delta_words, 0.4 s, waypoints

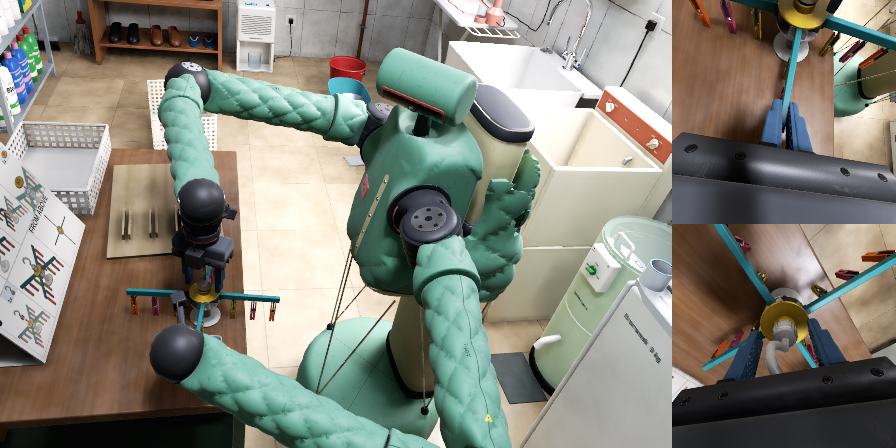R -169 822 797, 0 100 0, 97 0 -26, 56. L -160 857 659, -4 76 65, 100 0 6, 7. Base. Camera 1770, 8 62 78, 99 -13 0

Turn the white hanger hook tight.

R up 1 tipaway 0 close 51 L right 0 ccw 1 close 7 B500500500
